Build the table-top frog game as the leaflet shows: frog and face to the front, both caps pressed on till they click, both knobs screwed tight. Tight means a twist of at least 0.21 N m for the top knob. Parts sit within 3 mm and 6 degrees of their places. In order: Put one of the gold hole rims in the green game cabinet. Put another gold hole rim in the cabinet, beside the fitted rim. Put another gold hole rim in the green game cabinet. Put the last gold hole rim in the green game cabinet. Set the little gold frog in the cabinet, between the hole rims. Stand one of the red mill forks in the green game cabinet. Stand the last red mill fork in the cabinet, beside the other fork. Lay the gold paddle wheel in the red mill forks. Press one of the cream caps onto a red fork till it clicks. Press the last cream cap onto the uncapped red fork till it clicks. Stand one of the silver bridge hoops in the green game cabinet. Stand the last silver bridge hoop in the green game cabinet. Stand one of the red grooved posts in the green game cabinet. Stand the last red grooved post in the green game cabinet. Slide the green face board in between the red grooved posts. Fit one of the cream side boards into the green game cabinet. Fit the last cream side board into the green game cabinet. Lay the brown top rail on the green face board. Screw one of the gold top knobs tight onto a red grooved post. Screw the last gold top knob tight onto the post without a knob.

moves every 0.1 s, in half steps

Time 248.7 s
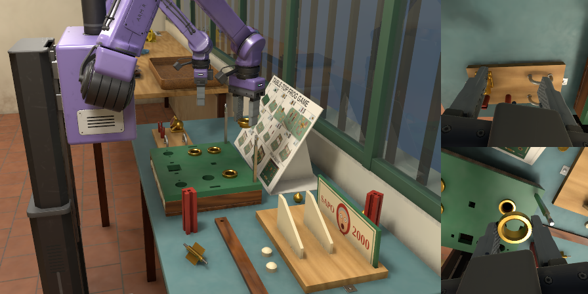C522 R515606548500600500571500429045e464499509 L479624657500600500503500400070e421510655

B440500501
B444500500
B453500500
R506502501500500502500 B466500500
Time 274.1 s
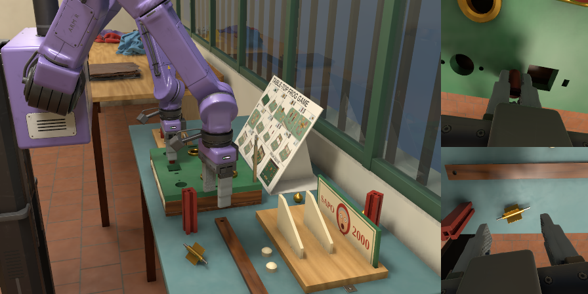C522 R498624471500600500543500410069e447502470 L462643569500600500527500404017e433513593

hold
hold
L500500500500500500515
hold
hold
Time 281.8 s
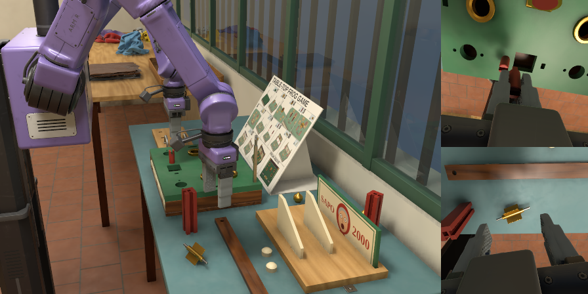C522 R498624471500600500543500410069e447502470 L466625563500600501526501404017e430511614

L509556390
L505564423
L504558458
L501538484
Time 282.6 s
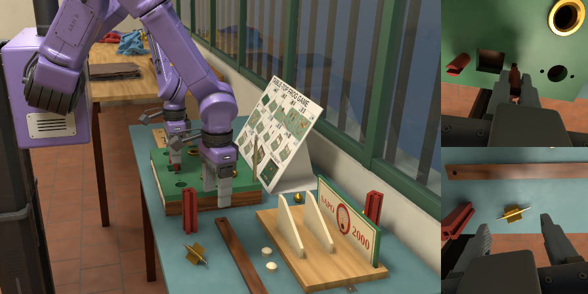C522 R498624471500600500543500410069e447502470 L467637550500600500526500403017e439519598

hold
L500504502
L500508502
L500510502
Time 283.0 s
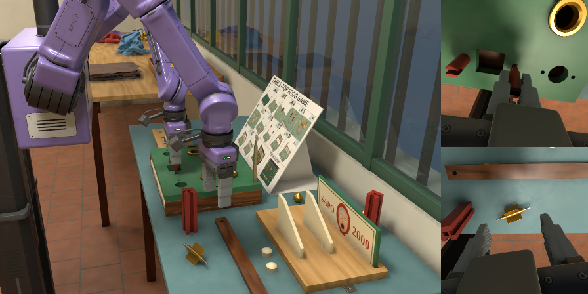C522 R498624471500600500543500410069e447502470 L467638550500600500526500403017e439519598

L500510500
L502512500
L500512500
L500512500
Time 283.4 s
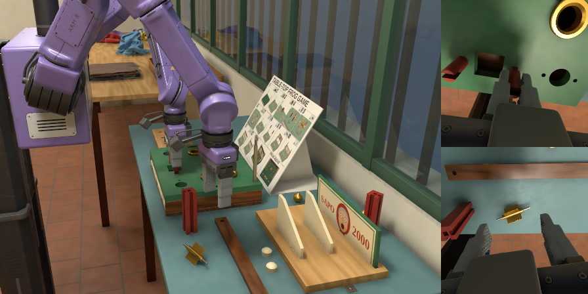C522 R498624471500600500543500410069e447502470 L468640550500600500526500404017e440520597

L500512500
L500512500
L500512500
L500510500
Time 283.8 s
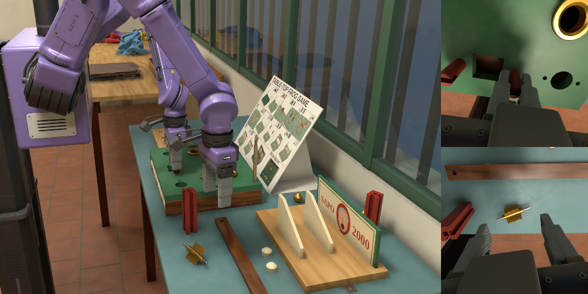C522 R498624471500600500543500410069e447502470 L467642550500600500526500403017e441522596

L500510500
hold
hold
L500500500
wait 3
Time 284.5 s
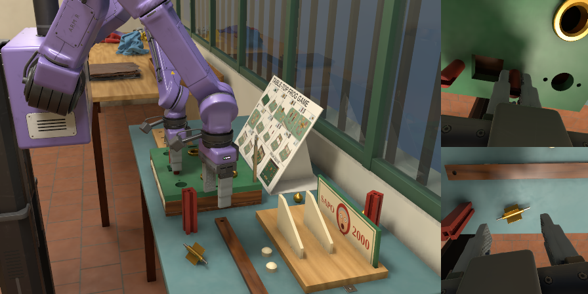C522 R498624471500600500543500410069e447502470 L468643550500600500526500403017e441522595

R500500500 L500500500500500500515
R498504500500494500500
R496508499500484500500 L500502500
R492516498500472500500
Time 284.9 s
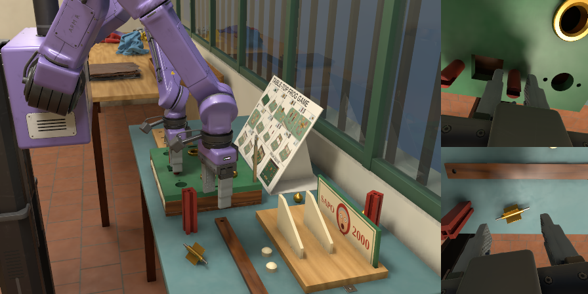C522 R498624471500600500546500411069e448502470 L468643550500600500526500403032e441522595

R490520498500462500500 L500498500
R490522498500456500500 L498482500
R490522498500454500500 L500462502
R488522500500454500500 L498434512
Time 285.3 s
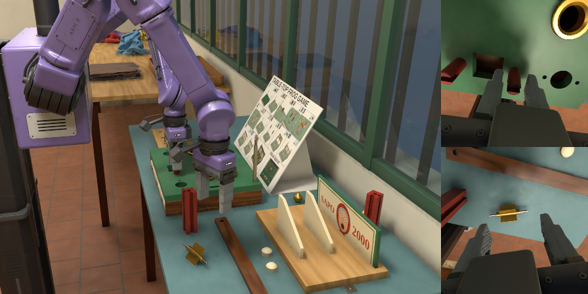C522 R496628471500600500567500426069e449504466 L467640550500600500526500404032e440521596

R488524500500456500497 L497414526500502500505
R488524500500456500500 L492414560500504500500e456452579
R488522498500456498500 L488430591500506500506e452460599
R488522500500456498500 L485456619502508502500e450472608
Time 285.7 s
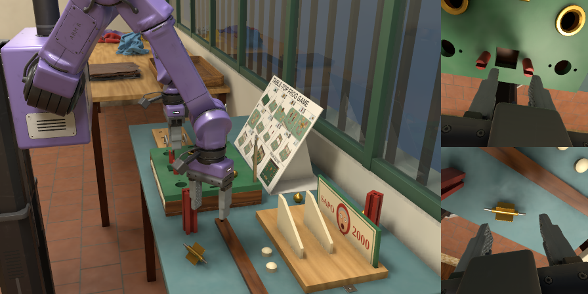C522 R494633470500600500585500448066e451506462 L467626559501600500524500403043e432512609

R490520500500456500500 L483474629502508502507e449482606
R490520500500460500500 L482488633502508502500e447492604
R490520498500462500500 L482494633502508500506e444498601
R490520498500464500497 L482500633502508500500
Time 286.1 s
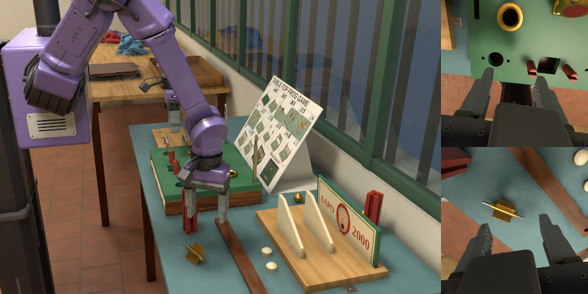C522 R492637470500600500596500472066e452509459 L464622582500600500519500402056e423510628

R490518498500464500500 L482502633502508500506
R490518498498462500500 L482504635502508502500e431520591
R490520498498460500500 L482504635502510502507e425526589
R490522498500458500500 L482506635502510500500e421532582
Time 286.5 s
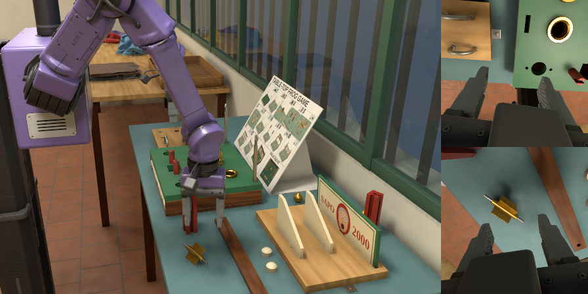C522 R490640470500600500600500496063e454511457 L461622606500600500514500401069e410513645

R490522498500456500500 L482506635502508500500e419532572
R488524498500456500500 L482506633502508500500e418536564
R489524496500454500500 L482504633502508500500e420540556
R488522498500456500500 L483504631502510500500e426540547
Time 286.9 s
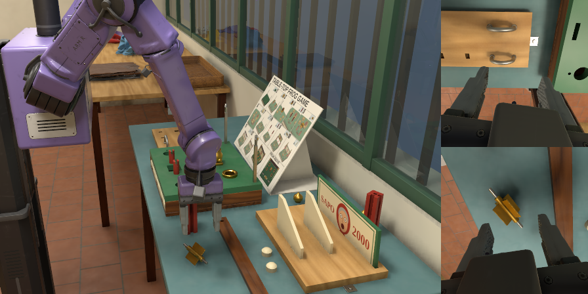C522 R488645469500600500597500524063e456514454 L458623630500600499508499400069e394520658

R488522498500454500500 L484504625502508500500e433538538
R488522498500456498500 L486504601502506502500e452530525
R490524498500456498500 L488504571502504502500e471520515
R492520498500464500500 L492502539e487510506
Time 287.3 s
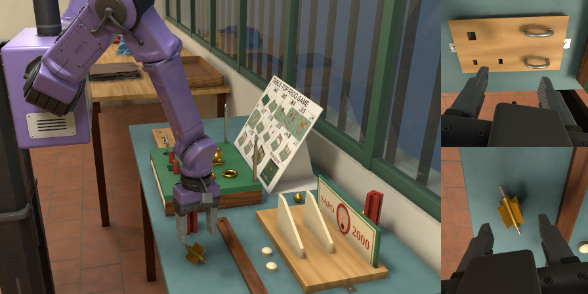C522 R486649469500600500587500550063e457517452 L455624649500600499504499400069e384526664

R494514499500472500500 Le496502501
R496508499500484500500
L500500502502500500500
hold
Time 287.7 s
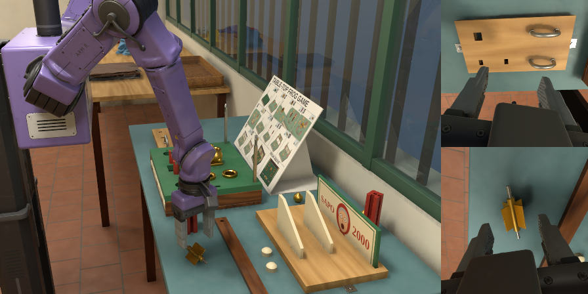C522 R485651469500600500579500561063e458518451 L455624651500600500504500400069e384526664

hold
hold
R500512498
R500526498
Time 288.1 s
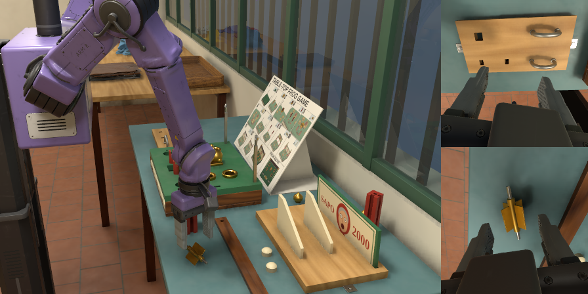C522 R485652469500600500579500561063e459518452 L455624651500600500504500400069e384526664

R500546498
R500558500
R500556500
R500544500
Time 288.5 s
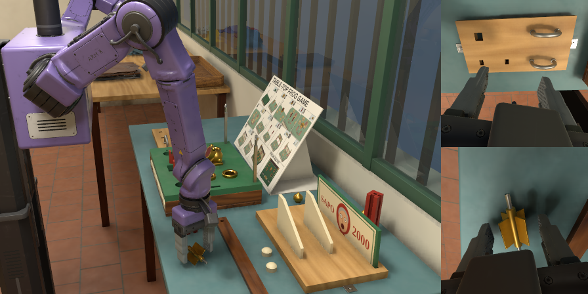C522 R485661469500600500579500561063e467525457 L455624651499600500504500400069e384526664

R500524500
hold
hold
R500500500500500500460
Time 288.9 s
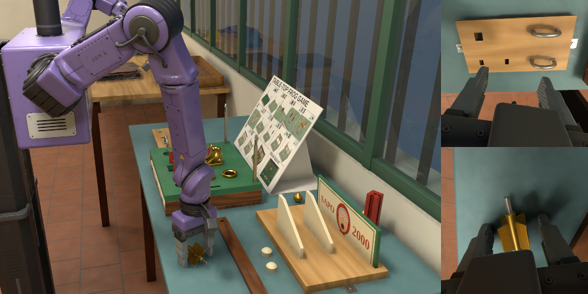C522 R485664469500600500579500561063e469527459 L455624651500600500504500400069e384526664

R500500500500500500460
R500500500500500500460
R500500500500500500464
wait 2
Re498502489
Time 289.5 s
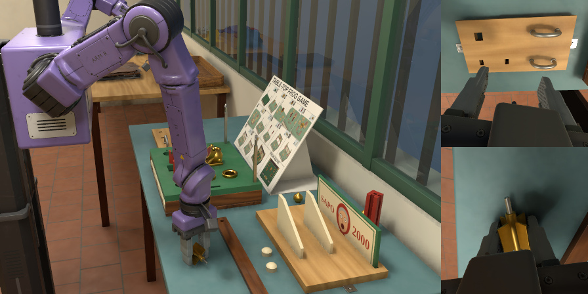C522 R485664469500600500579500561036e469527459 L455624651499600500504500400069e384526664

Re491504472
Re485510452
Re478516437
Re473522428
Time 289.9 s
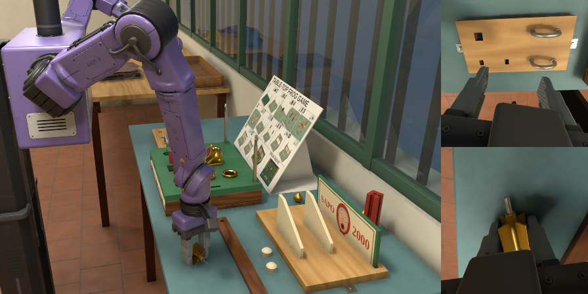C522 R485664469500600500579500561036e467529452 L455624651499600500504500400069e384526664

Re468530422
Re465536420
R500492500e463532430
R500476500e464508454
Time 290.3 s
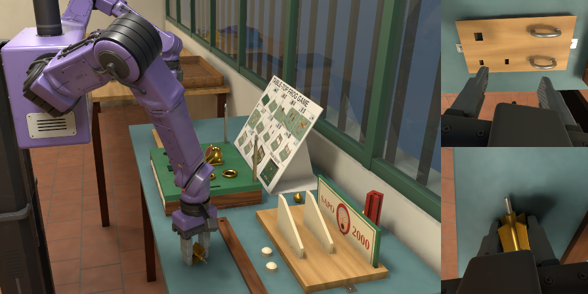C522 R485663469500600500579500561036e461534438 L455624651499600500504500400069e384526664

R500454502e465478479
R497424507e456450494
R496400520500502500500e447434500
R491388535500504500500e444428507
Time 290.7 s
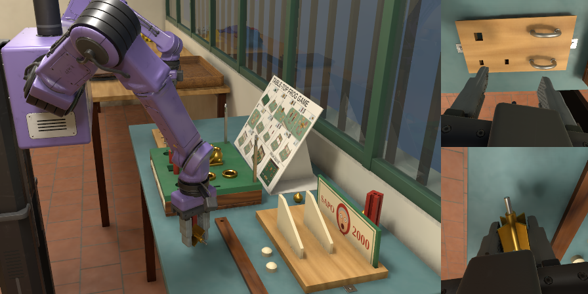C522 R485649471501600500580499560036e453527435 L455624651499600500504500400069e384526664

R488390551500506502500e450432517
R482400570500508502500e464440530
R481416588500510502500e482448541
R476434603500514502500e503460549
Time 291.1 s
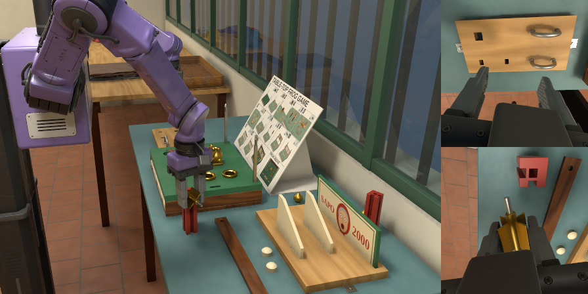C522 R482631484500600500583500556036e445515440 L455624651499600500504500400069e384526664

R473452615500514502500e519468559
R472468621502516500500e531474573
R472480623502516500500e535474590
R474488625502516500500e539478603
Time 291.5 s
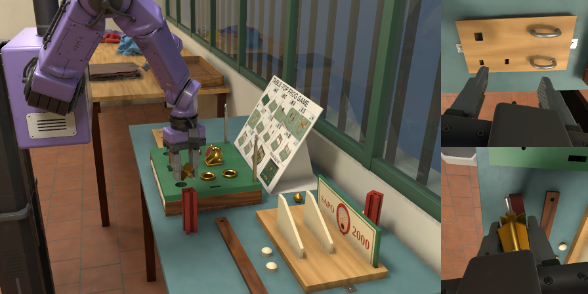C522 R478626505501600499588500547036e450509453 L455624651499600500504500400069e384526664

R471494629502516500500e536484609
R471496629502514500500
R469498628502514500500
R469500628502516500500
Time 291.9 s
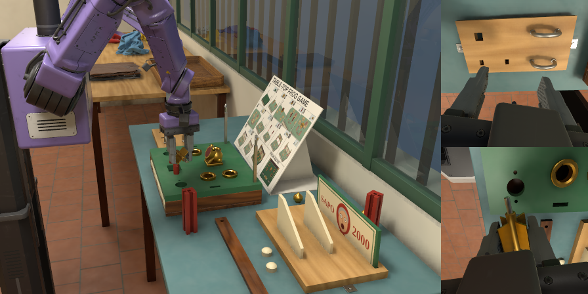C522 R473625527501600499592500539036e455506473 L455624651499600500504500400069e384526664

R469506628504516501500
R469514628504516501500
R470526623504514503500
R472542613502514502500
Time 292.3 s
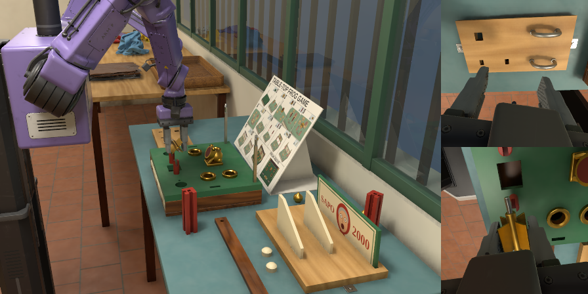C522 R468628549500600499595500530036e456508494 L455624651499600500504500400069e384526664

R478554593502512500500
R484554560
R492544531
R496524511
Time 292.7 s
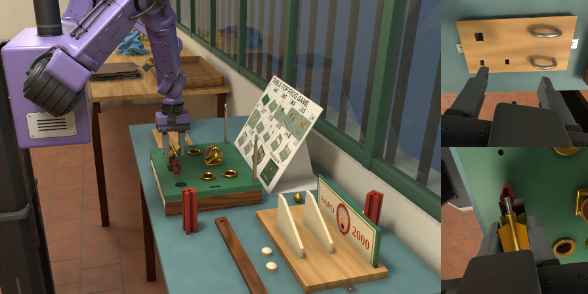C522 R465637560500600499597500526036e457514509 L455624651499600500504500400069e384526664

hold
hold
hold
hold
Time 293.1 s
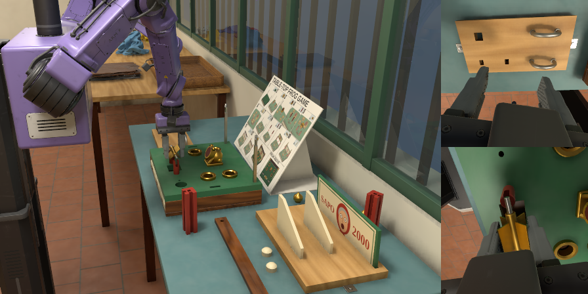C522 R465637560500600500597500526036e457515510 L455624651499600500504500400069e384526664

R500504500
R498508498
R499510496
R499510496
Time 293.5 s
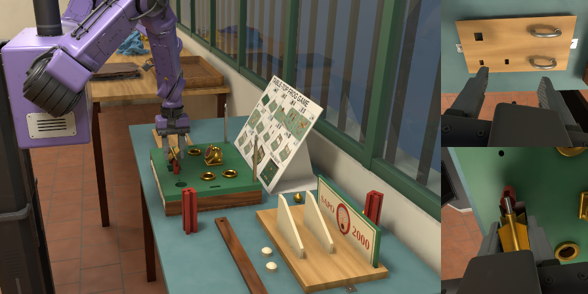C522 R465639560500600500597500526036e457516511 L455624651499600500504500400069e384526664

R500512498
R500512500
R500512500
R500510500
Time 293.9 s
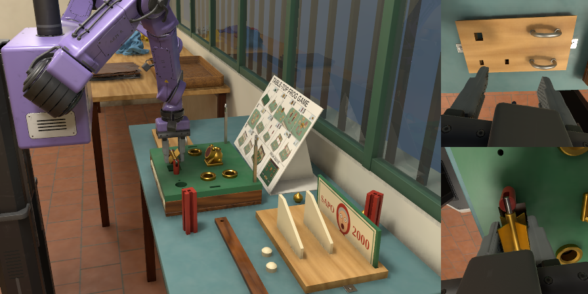C522 R465641560500600500597500526036e458517512 L455624651499600500504500400069e384526664

R500512500
R500512500
R500512500
R500510500
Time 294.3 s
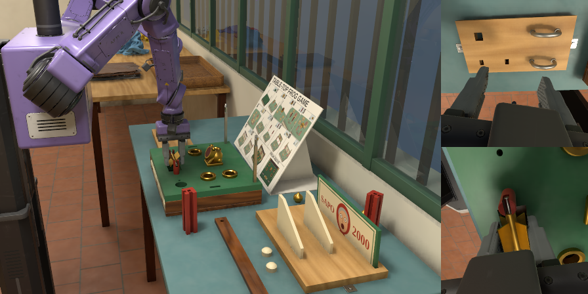C522 R465643560500600500597500526036e458518513 L455624651499600500504500400069e384526664

hold
hold
R500502498500500502515
R500502498500500502513
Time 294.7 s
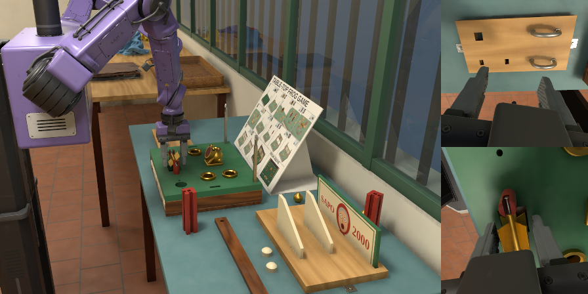C522 R465644560500600500597500526050e458519514 L455624651500600500504500400069e384526664

hold
hold
hold
hold
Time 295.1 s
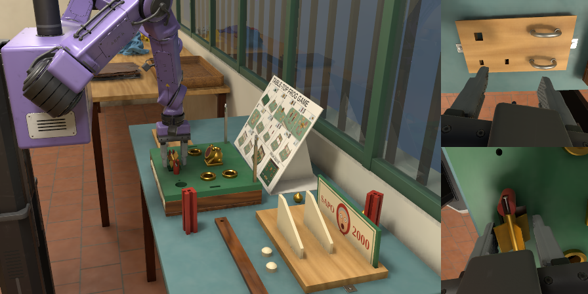C522 R465644559499600500597501526049e459519513 L455624651499600500504500400069e384526664

R498498500
R500486500
R500470500
R505446493500502500500e496472460
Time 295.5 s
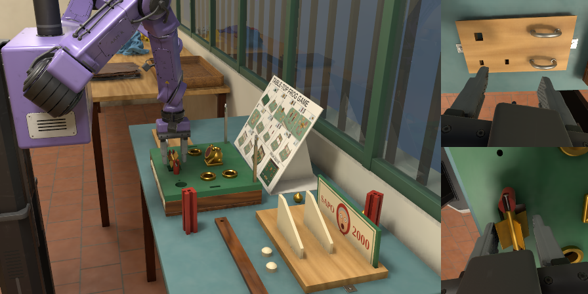C522 R465640560500600500597500526049e458518512 L455624651499600500504500400069e384526664

R510430482500506500500e493462444
R529440455500514500500e497464430
R548468422500522500500e504474427
R562500400498530500500e513488431
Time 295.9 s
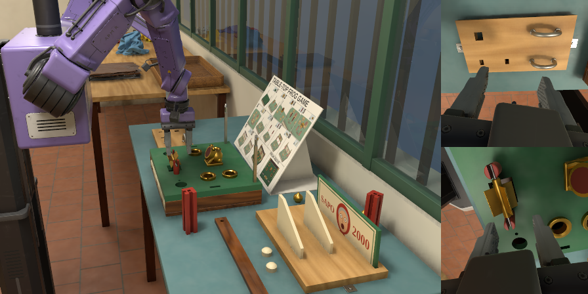C522 R471631550500600500599500517049e458511501 L454624651500600500504500400069e384526664

R568514393500532500500e517496436
R570522393500532500500e517504442
R568526393500532500500e519508443
R567528395498532500500
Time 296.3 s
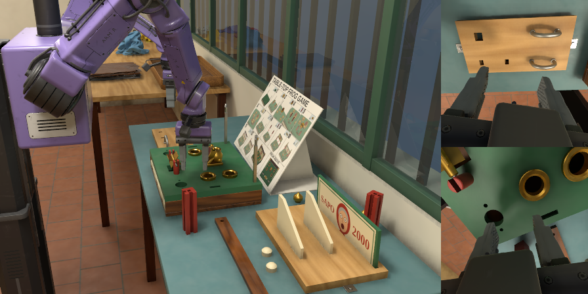C522 R483635531500600501600500496049e461511489 L455624651500600500504500400069e384526664

R565528395498532500500
R567528395498532500500
R567530395498532500500
R567530395498530500500
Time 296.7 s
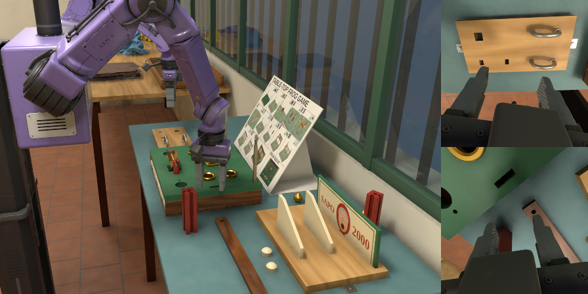C522 R496641512499600500597501476049e465515478 L455624651500600500504500400069e384526664

R567530395498530500500
R567528395500532498500
R567528395500532498503
R567528395498532498500e514542440
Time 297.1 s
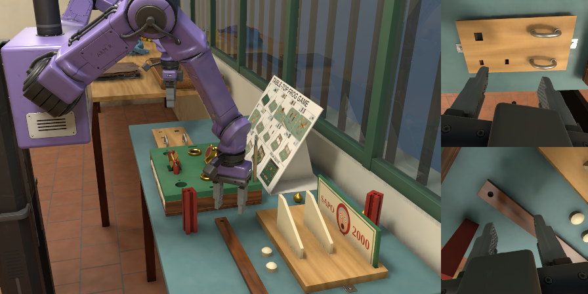C522 R508646493500600501591501458052e468521468 L455624651500600500504500400069e384526664

R567528395498532500500e513546441
R567530395498532500500
R567530395500532500500
R565528397500530500500
